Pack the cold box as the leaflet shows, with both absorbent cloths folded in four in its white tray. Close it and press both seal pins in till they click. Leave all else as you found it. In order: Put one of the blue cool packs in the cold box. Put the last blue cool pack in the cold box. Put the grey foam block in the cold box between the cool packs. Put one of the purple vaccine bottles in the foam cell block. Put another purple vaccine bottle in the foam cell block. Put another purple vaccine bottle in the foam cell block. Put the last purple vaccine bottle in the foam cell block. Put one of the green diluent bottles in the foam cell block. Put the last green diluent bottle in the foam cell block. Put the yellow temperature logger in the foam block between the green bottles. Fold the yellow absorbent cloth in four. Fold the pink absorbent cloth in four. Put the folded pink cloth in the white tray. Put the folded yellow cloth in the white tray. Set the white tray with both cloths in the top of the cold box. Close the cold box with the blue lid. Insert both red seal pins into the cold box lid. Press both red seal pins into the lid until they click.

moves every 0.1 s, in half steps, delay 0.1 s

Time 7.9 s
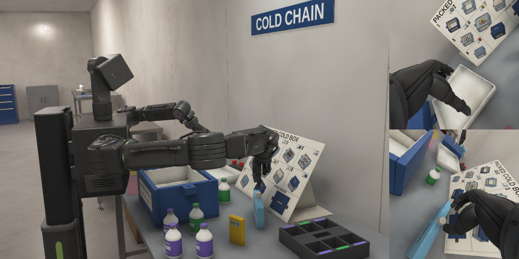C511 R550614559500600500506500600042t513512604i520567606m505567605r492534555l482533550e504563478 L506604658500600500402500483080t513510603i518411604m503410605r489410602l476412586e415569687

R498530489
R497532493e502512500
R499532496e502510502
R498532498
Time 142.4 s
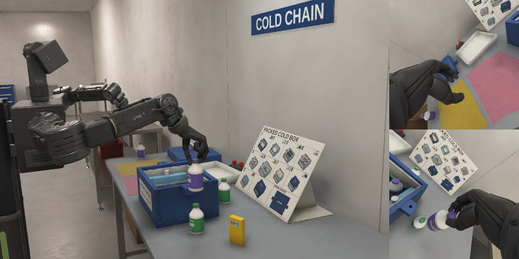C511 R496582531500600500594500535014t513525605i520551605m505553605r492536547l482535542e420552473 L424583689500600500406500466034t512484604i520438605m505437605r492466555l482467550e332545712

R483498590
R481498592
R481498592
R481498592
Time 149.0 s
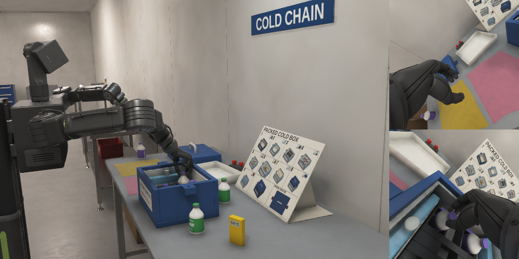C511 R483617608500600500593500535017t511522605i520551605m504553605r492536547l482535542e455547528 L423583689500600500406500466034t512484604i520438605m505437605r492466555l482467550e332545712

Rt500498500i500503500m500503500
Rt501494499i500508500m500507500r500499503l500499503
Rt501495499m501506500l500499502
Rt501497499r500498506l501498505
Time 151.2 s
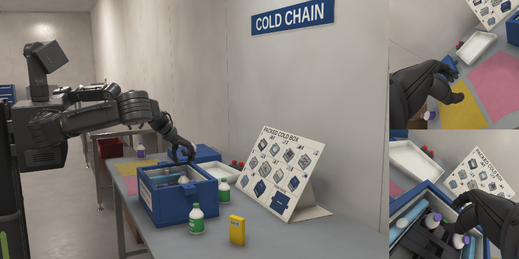C511 R484603603500600500593500535038t513514604i520564605m506565605r492534555l482533550e452539521 L423583689500600500406500466034t512484604i520438605m505437605r492466555l482467550e332545712

R520494384e463504404
R520498382
R520500382
R520500382
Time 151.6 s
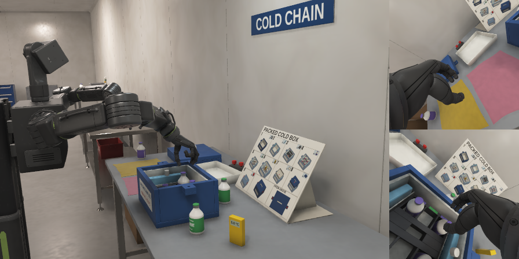C511 R487601585500600500593500536038t513514604i520564605m505565605r492534555l482533550e446540505 L423583689500600500406500466034t512484604i520438605m505437605r492466555l482467550e332545712

R520500382
R521500380
R520500382
R518500381e439526434
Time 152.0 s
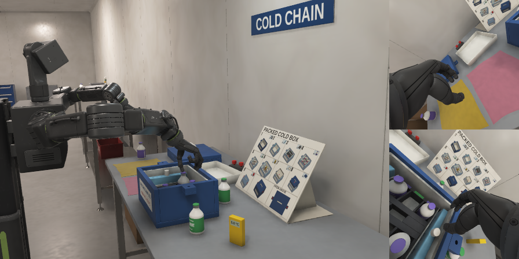C511 R491601566500600500593500536038t513514604i520564605m505565605r492534555l482533550e437544489 L423583689500600500406500466034t512484604i520438605m505437605r492466555l482467550e332545712

R520502386e442526442
R518508392e446526451
R515524407e454526461
R512538427
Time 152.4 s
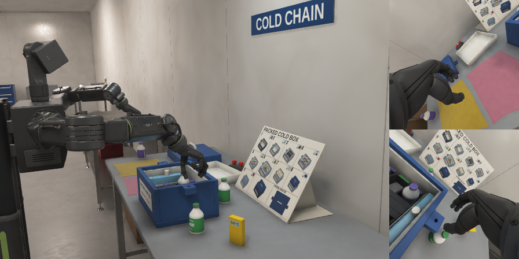C511 R495601547500600500593500536038t513514604i520564605m505564605r492534555l482533550e427549478 L423583689500600500406500466034t512484604i520438605m505437605r492466555l482467550e332545712

R507550454
R502554476
R500548490
R497538495
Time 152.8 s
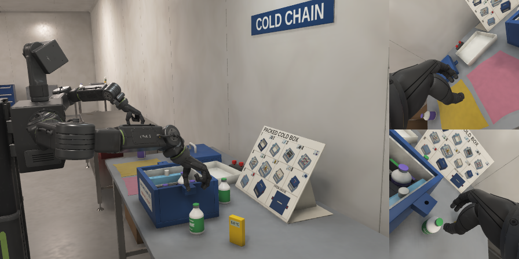C511 R496609537500600500593500536038t513514604i520564605m505564605r492534555l482533550e423553475 L423583689500600500406500466034t512484604i520438605m505437605r492466555l482467550e332545712

hold
R496510499
R498502500
hold
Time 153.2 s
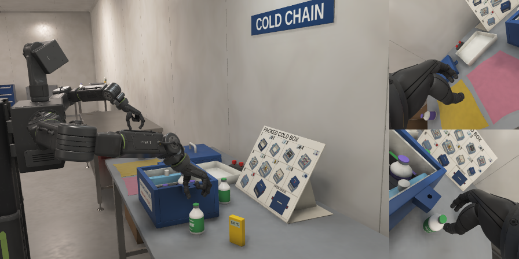C511 R496614536500600500593500536038t513514604i520564605m505564605r492534555l482533550e423554475 L424583689500600500406500466034t512484604i520438605m505437605r492466555l482467550e332545712

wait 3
R498498502
R498496502
hold
hold
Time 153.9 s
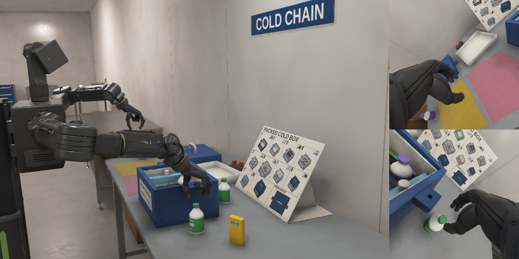C511 R496614537500600500594500535038t513514604i520564605m505564605r492534555l482533550e423554475 L423583689500600500406500466034t512484604i520438605m505437605r492466555l482467550e332545712

hold
L495502517500498500500t500502500i500498500m500498500
L493508539500494500500
L489514569500490500500
L487518591500486500500
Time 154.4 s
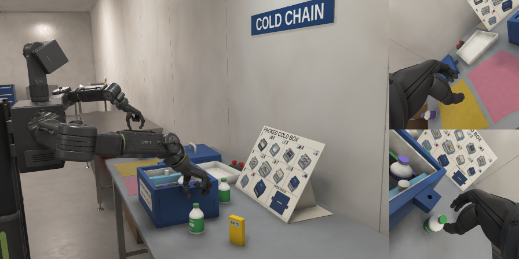C511 R496614537500600500593500535038t513514604i520564605m505564605r492534555l482533550e423553475 L423583691500600500406500465036t512485604i520436605m505436605r492466555l482467550e331546712

L486522607500484500500
L485524613500482500500
L484524615502482498500
L485524613502482498500
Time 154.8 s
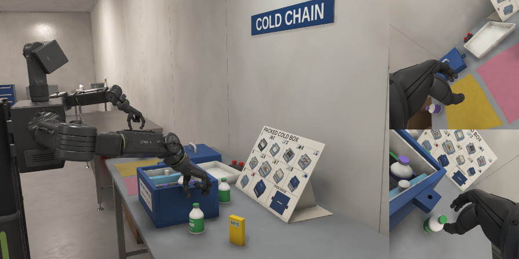C511 R496614537500600500593500535038t513514604i520564605m505564605r492534555l482533550e423553475 L421587707500600499410499457037t512485604i520436605m505435605r492466555l482467550e326552712

L485522613502482498500
L485522613502482500500
L484522615502482500500
L484522615502482500500
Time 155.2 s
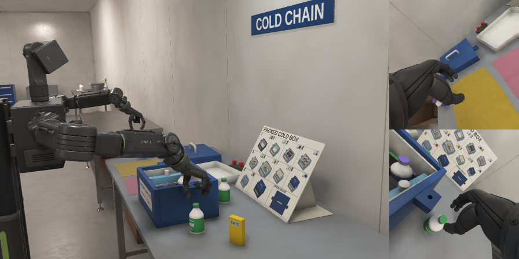C511 R496614537500600500593500535038t513514604i520564605m505564605r492534555l482533550e423553475 L419591726500600499415500448037t512485604i520436605m505435605r492466555l482467550e324555711

L484522615502484500500
L487522614502484498500
L487522614502482498500
L487522614502482498500
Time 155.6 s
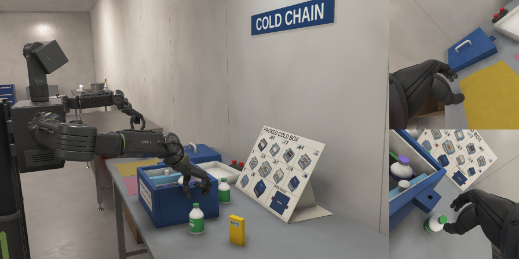C511 R496614537500600500593500535038t513514604i520564605m505564605r492534555l482533550e423553475 L417595746500600499420499440037t512486604i520436605m505435605r492466555l482467550e326554712

L487522614502482500500
L485524611502484500500
L487526599504486501500
L490530584504488499500
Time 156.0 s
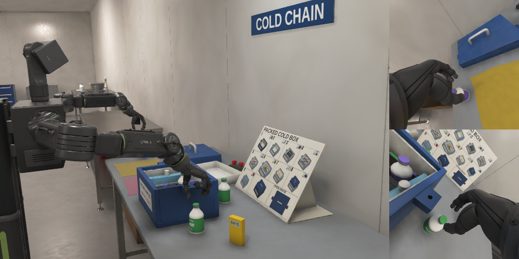C511 R496614537500600500593500535038t513514604i520564605m505564605r492534555l482533550e423553475 L415599765500600499426499433037t512486604i520436605m505435605r492466555l482467550e332552713

L494536562
L497542546
L500546535
L498546530
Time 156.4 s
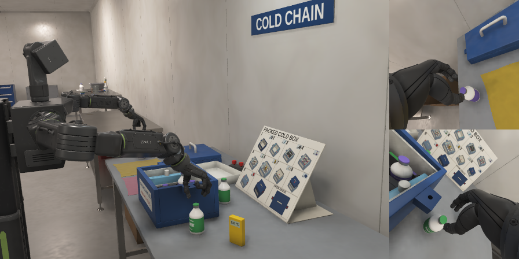C511 R496614537500600500593500535038t513514604i520564605m505564605r492534555l482533550e423553475 L413605777500600499430499429037t512486604i520436605m505435605r492466555l482467550e340551713

L499538524
L499530518
L498516510
L497508504
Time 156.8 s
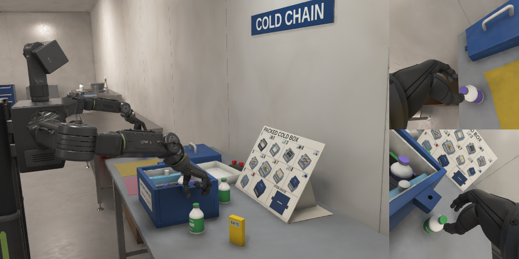C511 R496614537500600500593500535038t513514604i520564605m505564605r492534555l482533550e423553475 L413612782500600500430500429037t512486604i520436605m505435605r492466555l482467550e345554714

hold
hold
hold
L500502500
L500508500
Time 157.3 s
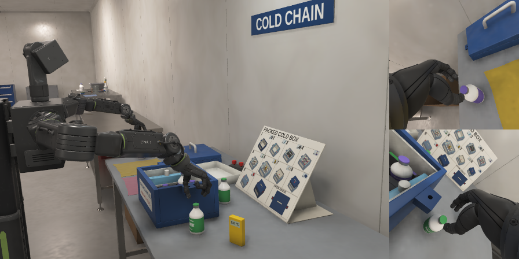C511 R496614537500600500593500535038t513514604i520564605m505564605r492534555l482533550e423553475 L413614782500600500430500429037t512486604i520436605m505435605r492466555l482467550e346554714

L500516502
L498522502500498500500
L498526502
L498526500
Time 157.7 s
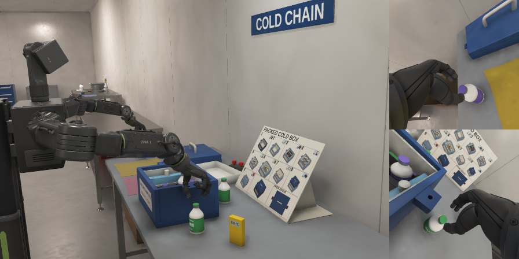C511 R496614537500600500593500535038t513514604i520564605m505564605r492534555l482533550e423553475 L414617783500600500430500429037t512486604i520436605m505435605r492466555l482467550e347555714

L498524500
L498522500
L500518498
L498514498
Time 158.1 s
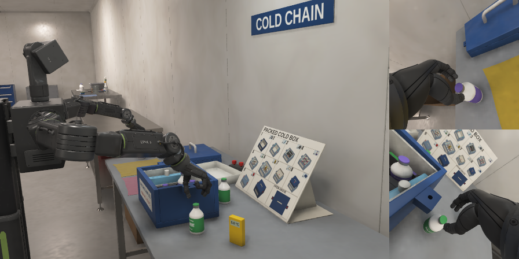C511 R496614537500600500593500535038t513514604i520564605m505564605r492534555l482533550e423553475 L414621783500600500430500428037t512486604i520436605m505435605r492466555l482467550e349557713

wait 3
L498498498
hold
hold
Lt500495500i500504500m500505500
hold
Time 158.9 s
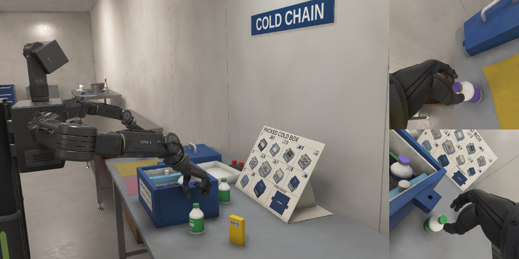C511 R496614537500600500594500535038t513514604i520564605m505564605r492534555l482533550e423553475 L414623783500600500430500428037t512486604i520436605m505435605r492466555l482467550e349558713

hold
Lt500496500i500503500m500505500
Li500503500
Lt500497500i500503500m500505500
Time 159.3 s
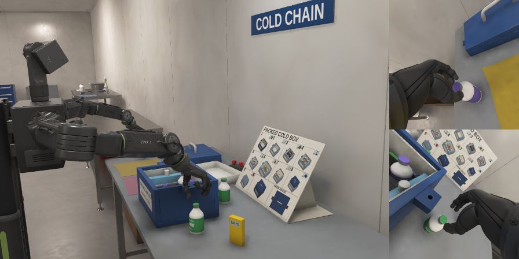C511 R496614537500600500593500535038t513514604i520564605m505564605r492534555l482533550e423553475 L414623783500600500430500428028t513481604i520440605m505441605r492466555l482467550e349558713

Lt500497500i500503500m500505500
Lt500497500i500503500m500505500
Lt500496500m500505500
Lt500501500i500503501m500505500
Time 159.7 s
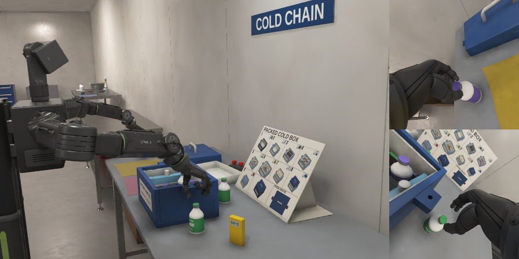C511 R496614537500600500593500535038t513514604i520564605m505564605r492534555l482533550e423553475 L414623783500600500430500428020t513478604i520443605m505447605r492466555l482467550e349558713

Li500503501m500499500
Li500504501m500499500
Li500506500
Li500507500
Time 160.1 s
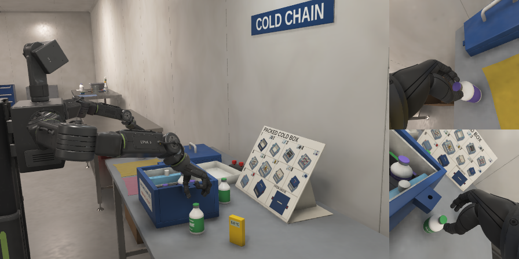C511 R496614537500600500593500535038t513514604i520564605m505564605r492534555l482533550e423553475 L414623783500600500430500428019t513479604i520447606m505447605r492466555l482467550e349558713

Li500507499
Lt500494499i499503499m500503499
Lt501488498i498503498m500505498r500500498l500500499
Lt502483496i498505497m500507497l501500498
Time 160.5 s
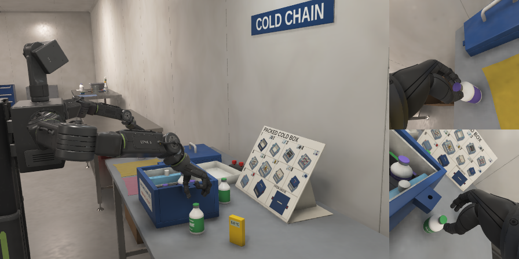C511 R496614537500600500593500535038t513514604i520564605m505564605r492534555l482533550e423553475 L414623783500600500430500428018t512480604i521452606m505448605r492466555l482467550e349558713

Lt502486496r500500497
Lt502487497i499509498l501500498
Li499509498m499506498r500500498l500500498
Lr500500498l500500498
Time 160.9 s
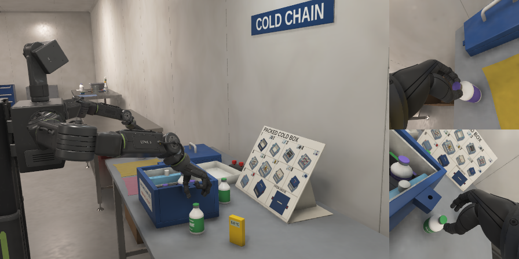C511 R496614537500600500593500535038t513514604i520564605m505564605r492534555l482533550e423553475 L414623783500600500430500428015t513477604i521450606m506449605r492466552l483467547e349558713

hold
Lr500500498l500500498
hold
Lr499500498l500500498
hold
hold
Lr500499498l500499499
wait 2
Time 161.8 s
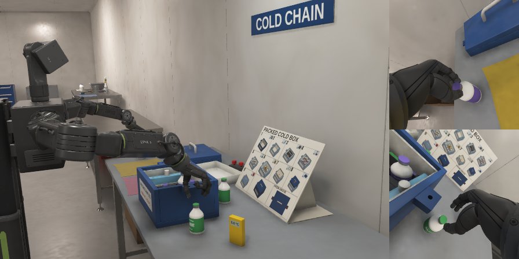C511 R496614537500600500593500535038t513514604i520564605m505564605r492534555l482533550e423553475 L414623783500600500430500428015t513478605i521451606m505450605r492465548l482466543e349558713

L498492498
L499484496
L497472493
L498458489
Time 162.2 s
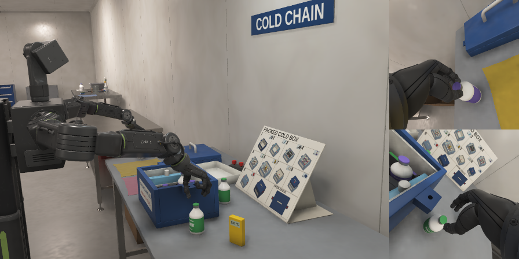C511 R496614537500600500593500535038t513514604i520564605m505564605r492534555l482533550e423554475 L414621783500600500430500428015t513478605i521451606m505450605r492465547l482466543e349558713

L499444482
L502432470t502484495i497509496r500499500l500499500
L507432450500502500500t502483495i497510496m500507497
L511438433500504500500t502481494
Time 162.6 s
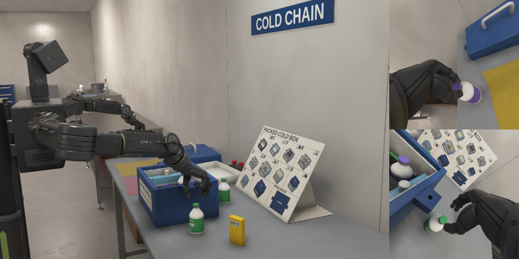C511 R496614537500600500593500535038t513514604i520564605m505564605r492534555l482533550e423554475 L414613780500600500430500428014t512477604i520451606m505450605r492465547l482465543e344554714

L517452412500506500500i498511496
L520462396498508500500
L524468384498510500500
L527472381498510500500
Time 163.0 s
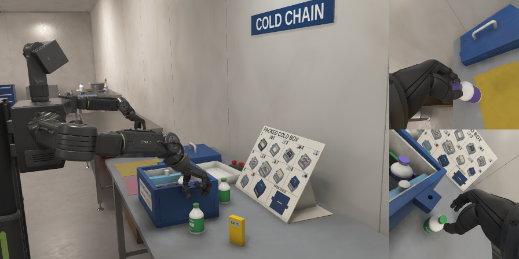C511 R496614537500600500593500535038t513514604i520564605m505564605r492534555l482533550e423553475 L417605766500600501428501431014t512477604i520451606m505450605r492464547l482465543e335553713

L527474379498512500500
L525474379498510502500
L525474379500512502500
L525474379500510502500
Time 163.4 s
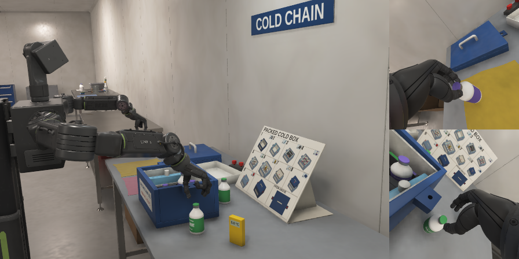C511 R496614537500600500593500535038t513514604i520564605m505564605r492534555l482533550e423553475 L421601746500600501424500435014t512477604i520451606m505450605r492464547l482465543e330554713

L525474379498510500500
L525476379498510500500
L525476379498512500500
L525476380498512502500e532478502
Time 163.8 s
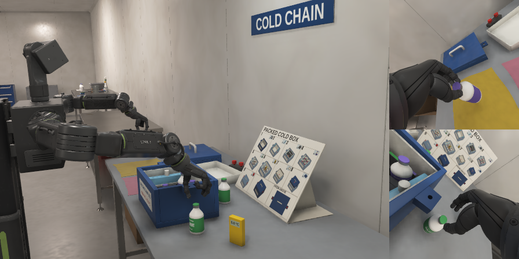C511 R496614537500600500593500535038t513514604i520564605m505564605r492534555l482533550e423553475 L426597727500600501421501439014t512477604i520451606m505450605r492464547l482465543e331553713

L525476379498512502500e536472503
L525476380498510500500e547468501
L525476379498510500500e551462499
L525474380498510500500
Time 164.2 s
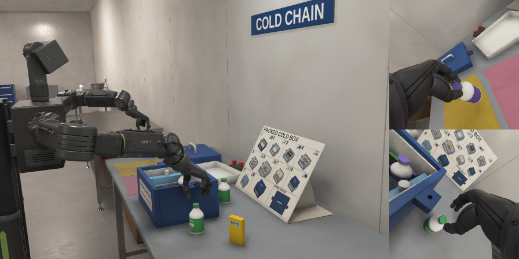C511 R496614537500600500594500535038t513514604i520564605m505564605r492534555l482533550e423553475 L431593707500600501417501444014t512477604i520451606m505450605r492464547l482465543e336549713

L525474380498510502500
L525474380500510502500
L525476380500512500500
L525476380498512500500e582446477
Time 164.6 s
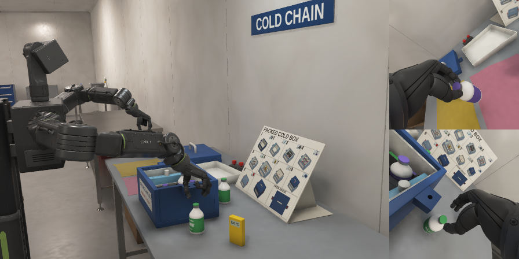C511 R496614537500600500594500535038t513514604i520564605m505564605r492534555l482533550e423553475 L435589687500600501414500449014t512477604i520451606m505450605r492464547l482465543e346543712

L525474380498512500500e582430467
L524474382498510500500e583422457
L524476382500510500500e585420447
L524480384500508500500e585422439
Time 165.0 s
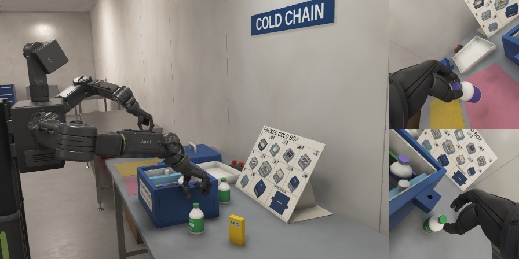C511 R496614537500600500594500535038t513514604i520564605m505564605r492534555l482533550e423553475 L440585667500600500411500454014t512477604i520451606m505450605r492464547l482465543e360533708

L526486385500508500500e586432431
L527492387498506500500e582432420
L527496387498506500500e581444418
L527496387498506500500e579458417
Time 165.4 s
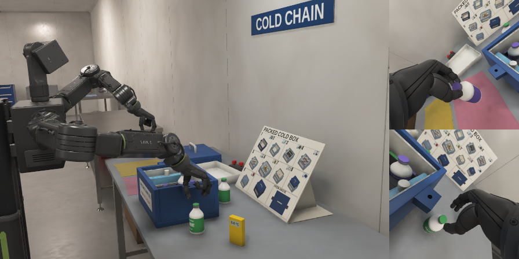C511 R496614537500600500594500535038t513514604i520564605m505564605r492534555l482533550e423553475 L445583648500600501409500458014t512477604i520451606m505450605r492464547l482465543e374520697

R498498502 L527498387498506500500e579474417
L527498387498506500500e570470409
L527498389e562466400
L527496389500506498500e558474399
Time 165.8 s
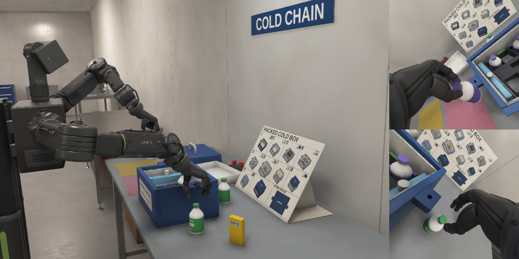C511 R497614537500600500594500535038t513514604i520564605m505564605r492534555l482533550e423553475 L450583629499600500408499461014t512477604i520451606m505450605r492464547l482465543e387514682

L525498389500506498500e557488403
L525500391498506498500e554502408
L525506399e550510416
L523514411498504500500e545516425
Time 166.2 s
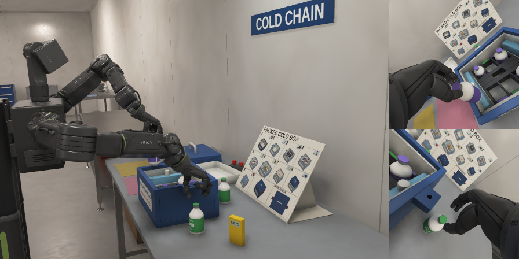C511 R496614537500600500594500535038t513514604i520564605m505564605r492534555l482533550e423553475 L456583608500600501407500464014t512477604i520451606m505450605r492464547l482465543e399511662

L518528434e538522440
L512542458
L504552478
L500554492
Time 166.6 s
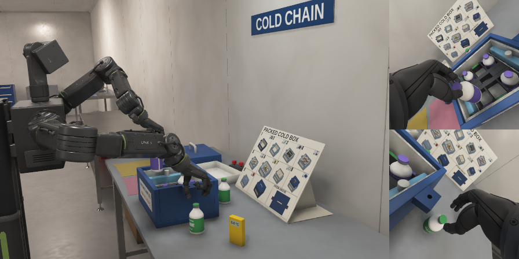C511 R497614537500600500594500535038t513514604i520564605m505564605r492534555l482533550e423554475 L458588600499600501406500465014t512477604i520451606m505450605r492464547l482465543e404513654

L498540500
hold
hold
hold
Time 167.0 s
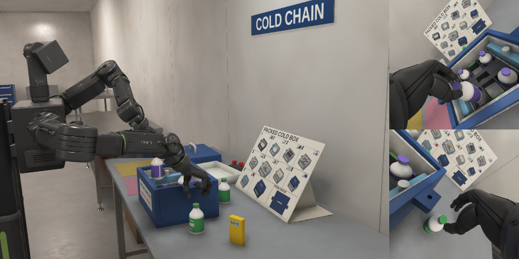C511 R497614537500600500593500535038t513514604i520564605m505564605r492534555l482533550e423554475 L459595599500600500406500465014t512477604i520451606m505450605r492464547l482465543e407517653

hold
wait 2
L497498506
hold
hold
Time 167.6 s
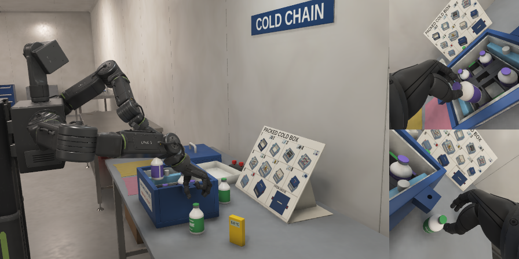C511 R497614537500600500593500535038t513514604i520564605m505564605r492534555l482533550e423554475 L459595599500600500406500465014t512477604i520451606m505450605r492464547l482465543e407517653

hold
hold
L498520502
L498538502
L498546502
